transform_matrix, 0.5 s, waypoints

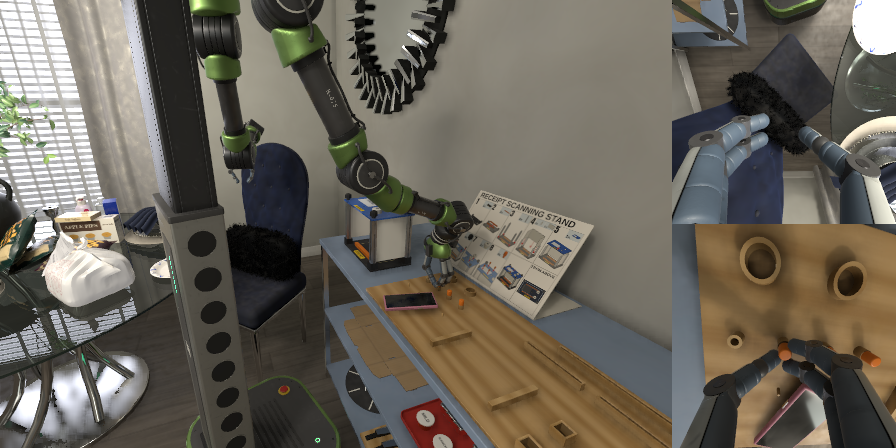R 533 -284 40, 0 -11 -99, -1 -99 11, 3, tips 0 -11 145, 12 13 147, -12 5 145. L 248 638 254, 0 0 -100, -93 37 0, 32, tips 0 25 145, 12 -25 146, -12 -25 147. Base. Camera -256 -867 582, 53 77 -34, 82 -57 -2
right matrix: 1.000 -0.007 -0.005 0.533 -0.008 -0.994 -0.112 -0.284 -0.004 0.112 -0.994 0.040; gripper: 0.003; thumb: 0.000 -0.011 0.145; index: 0.012 0.013 0.147; middle: -0.012 0.005 0.145
left matrix: -0.368 -0.930 0.001 0.248 -0.930 0.368 0.002 0.638 -0.002 0.000 -1.000 0.254; gripper: 0.032; thumb: 0.000 0.025 0.145; index: 0.012 -0.025 0.146; middle: -0.012 -0.025 0.147
base: 0.000 0.000 0.000

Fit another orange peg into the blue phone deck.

right matrix: 1.000 -0.009 -0.007 0.530 -0.010 -0.994 -0.109 -0.266 -0.006 0.109 -0.994 0.093; gripper: 0.000; thumb: 0.000 -0.007 0.143; index: 0.012 0.004 0.144; middle: -0.012 0.003 0.144
left gripper: 0.033; thumb: 0.000 0.024 0.145; middle: -0.012 -0.025 0.146
